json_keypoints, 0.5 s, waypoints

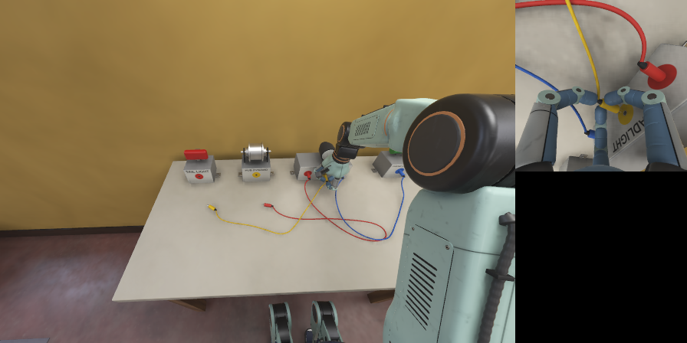R 513 -97 36, 11 0 -99, 99 0 11, 13, tips 0 -14 132, 12 7 132, -13 7 132. Base. Head -2 46. Camera 67 207 582, 69 -3 -73, -4 -100 0
{"arm": {"points": [500.6, -97.4, 154.9, 497.0, -97.2, 33.8, 529.6, -97.3, 37.3], "thumb": [0.0, -14.5, 132.5], "index": [12.2, 7.0, 132.1], "middle": [-12.9, 6.9, 132.2]}, "base": [0.0, 0.0, 0.000], "head": [-0.041, 0.811]}

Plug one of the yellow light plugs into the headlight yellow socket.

{"arm": {"points": [511.0, -97.0, 155.1, 514.0, -96.8, 34.7, 533.9, -97.0, 36.9], "thumb": [0.0, -13.3, 131.7], "index": [10.1, 5.8, 130.8], "middle": [-10.6, 6.2, 130.8]}, "base": [0.3, 0.0, 0.001], "head": [-0.041, 0.809]}
